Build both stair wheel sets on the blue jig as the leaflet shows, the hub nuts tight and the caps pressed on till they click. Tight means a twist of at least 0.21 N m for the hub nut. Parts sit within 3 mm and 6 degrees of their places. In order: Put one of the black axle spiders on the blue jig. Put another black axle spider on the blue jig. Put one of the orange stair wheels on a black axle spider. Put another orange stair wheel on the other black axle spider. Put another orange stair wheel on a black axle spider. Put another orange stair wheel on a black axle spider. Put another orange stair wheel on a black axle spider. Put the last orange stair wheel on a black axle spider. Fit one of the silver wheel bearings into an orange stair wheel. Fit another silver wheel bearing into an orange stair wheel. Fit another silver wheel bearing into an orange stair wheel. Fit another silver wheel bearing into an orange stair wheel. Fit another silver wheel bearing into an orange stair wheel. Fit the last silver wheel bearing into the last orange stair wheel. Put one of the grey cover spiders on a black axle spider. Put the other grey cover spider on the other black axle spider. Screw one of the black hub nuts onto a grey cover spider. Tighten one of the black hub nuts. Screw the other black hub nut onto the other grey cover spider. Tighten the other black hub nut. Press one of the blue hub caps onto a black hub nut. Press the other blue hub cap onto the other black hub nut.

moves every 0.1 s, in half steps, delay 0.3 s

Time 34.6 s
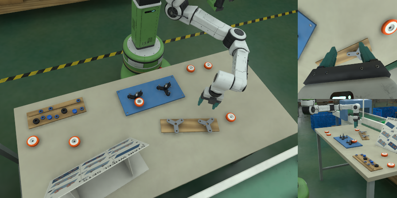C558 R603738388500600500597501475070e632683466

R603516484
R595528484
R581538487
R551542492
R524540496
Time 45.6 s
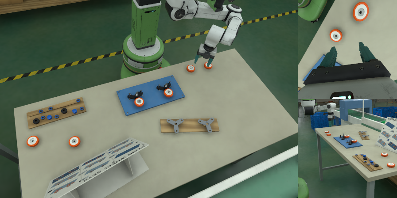C558 R605735467499600500597500475070e643690539

R546560540
R524556520
R507540506
R500522502
hold
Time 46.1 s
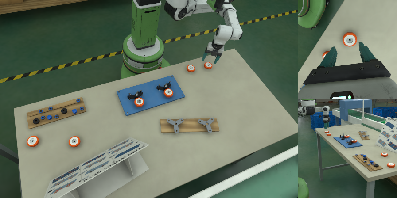C558 R619749480499600500597501475070e634696561

hold
hold
R506514501
R512532503
R510540502
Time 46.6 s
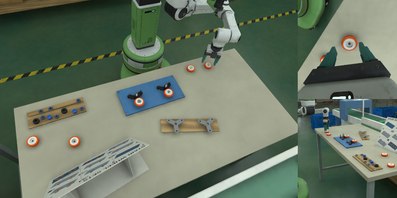C558 R620750480500600500597500475070e633698561

R504536501500500500460
R502522500500500500460
R500510500500500500460
hold
R500500500500500500460
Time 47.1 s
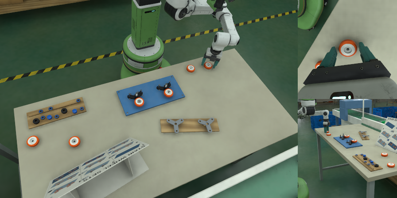C558 R621758480500600500597500475070e631702562

R500498500500500500460
R500498500500500500490
R500498500500500500490
R500500500500500500490
hold
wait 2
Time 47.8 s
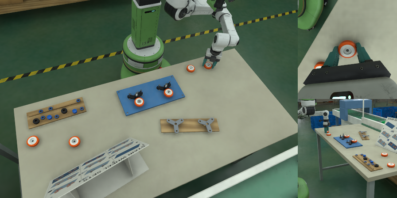C558 R621759480500600500597500475054e631702562

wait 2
Re494520501
Re488538499
R500498500e484546498
R500484500e497512495
R498464500e515462498
R496436499e529420499
R493414496e529418491
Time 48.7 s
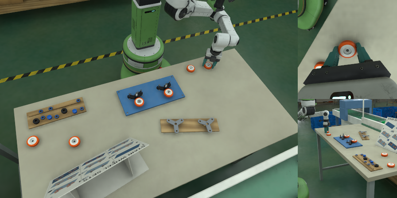C558 R621758480499600500597501475054e629709562

R484402490e530404479
R472398481500500500500e531402466
R452408470e532430444
R436422459e535490416
R423442452e537540385
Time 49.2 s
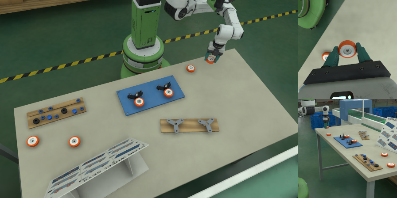C558 R618736478500600500597500475054e637686558

R414462446e533558360
R409480442e523538349
R405492442e513508349
R405498442e500504350
R405498442
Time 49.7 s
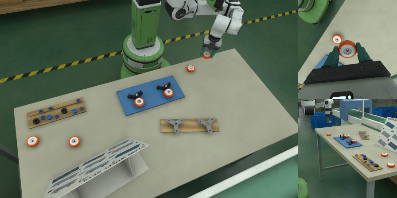C558 R601722467500600500597500475054e645690527

R406500440
R405500442
R405504442e457472372
R405508442e451456383
R411520445e452438402
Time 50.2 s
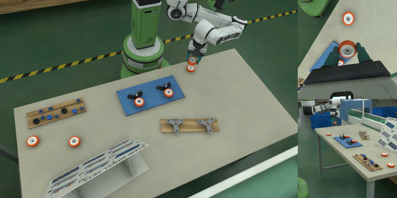C558 R576722451500600501597500475054e642687488

R420532449e451456416
R445540464e466490444
R474544481
R493536494
R499520498
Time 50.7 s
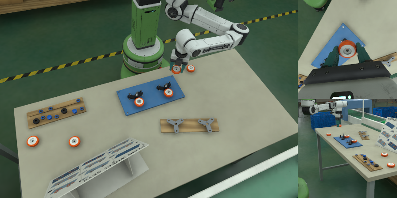C558 R553727436501600501597500475054e630678462

R500510500
hold
hold
hold
hold
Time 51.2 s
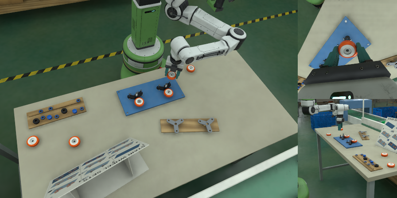C558 R551734435500600500597500475054e629681462

R501512502
R501526502
R501540502
R500546502
R500542500
R500534500
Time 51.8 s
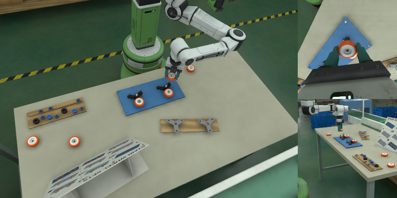C558 R552739435500600500597500475054e629684462

R500526500e501510502
R500520500
R500522500
R500528500
R500530500
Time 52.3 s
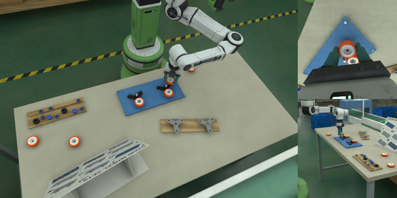C558 R552747435500600500597500475054e629689463

R500524502
R500512500
hold
hold
R500502500500500500515
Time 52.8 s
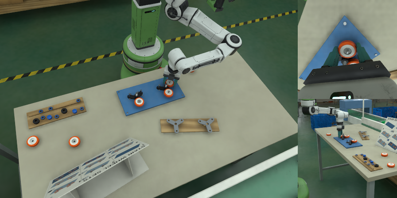C558 R552754435500600500597500475054e629693464

R500502500500500500507
hold
hold
hold
hold
hold
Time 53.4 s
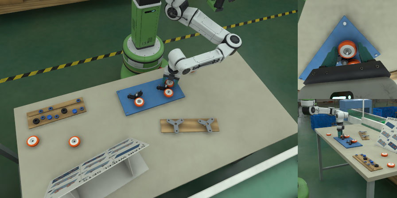C558 R552754435500600500597500475066e629693464

hold
R500486500
R500466500
R500440502
R500416500e502444492
R500412500
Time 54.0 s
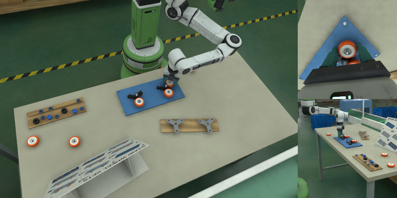C558 R552751435500600500597500475061e629692464

R500426500
R500452502
R500478500
R500494500
hold
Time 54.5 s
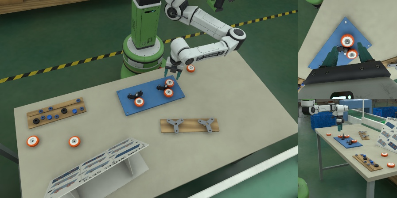C558 R552733435500600500597500475061e629680462

hold
R500496500
R500486500e500484500
R500472500e500470500
R500458502e500460500
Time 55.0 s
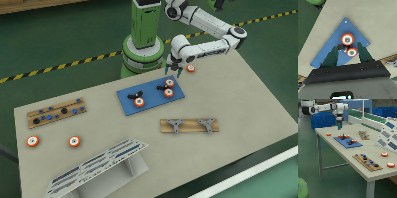C558 R552731435500600500597500475061e629680462

R500450502e498456500
R500450500e498454500
R498454500e498454500
R500454500e500454500
R500456500e500456500
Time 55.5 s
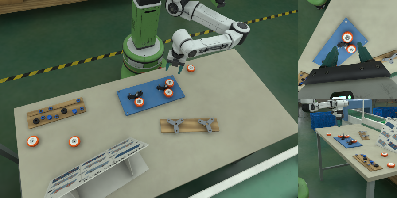C558 R552720435500600500597500475061e629669462

R500460500e500460500
R500462500e500462500
R500462500e500462500
R500462500e500462500
R500466500e500464500
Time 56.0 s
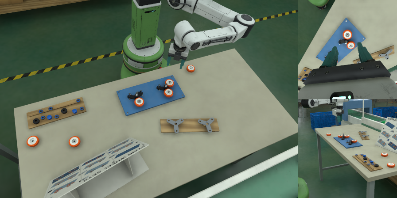C558 R552709435500600500597500475061e629658462

R500474502e498468500
R500486502
hold
hold
hold
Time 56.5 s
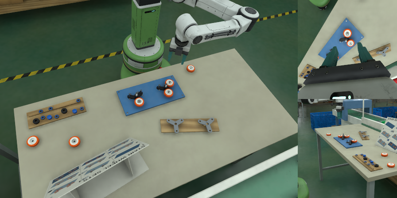C558 R552702435500600500597500475061e629650462

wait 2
B500499500
B500494500
B500486500
B500478500
B500471501
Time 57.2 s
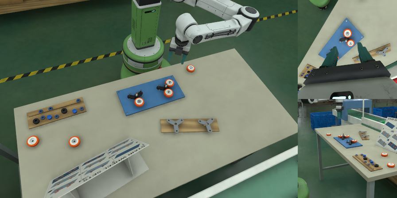C558 R551702435500600500597500475061e628650462

B500464501
B499457500
B499451500
B500446501
B500442501
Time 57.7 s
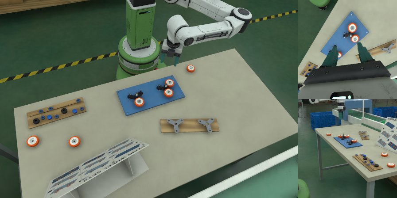C558 R535702428500600500597500475061e612650455

B499438500
B499436500
B500436501
B500436501
B499436500
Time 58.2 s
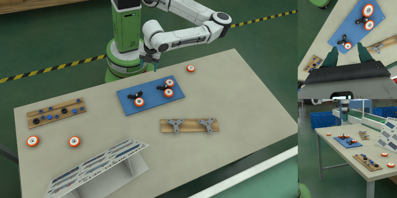C558 R508702418500600500597500475061e583650443

B499438500
B500441501
B500445501
B499450500
B499455500
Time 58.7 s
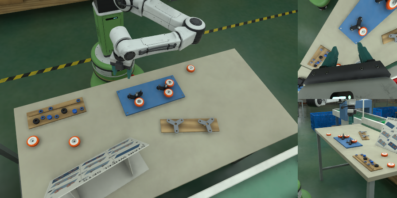C558 R477702404500600500597500476061e552650430

B500462500
B500469500
B500476500
B500484500
B500492500
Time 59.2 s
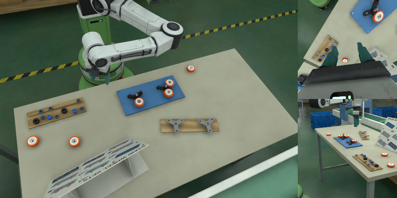C558 R454702395500600500597500476061e531650422

hold
hold
R486506490500504500509
R468516478500506500500
R448526462500512500500
